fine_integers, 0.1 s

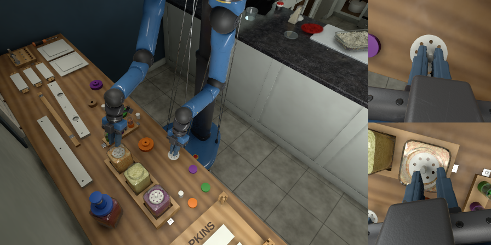R 644 147 1057, 32 14 -94, 41 -91 0, 22. L 434 303 934, 34 7 -94, 19 -98 -1, 11. Base. Camera 804 764 1913, -43 -45 -78, -74 67 1
64357,14738,105739,-29557,-6321,-5303,2172,43446,30276,93368,-30427,-2830,-5415,1072,0,0,0

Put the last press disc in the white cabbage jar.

63608,10538,105874,-29810,-5627,-5291,6172,46921,30348,97456,-30472,-2617,-5404,791,8,-12,-3
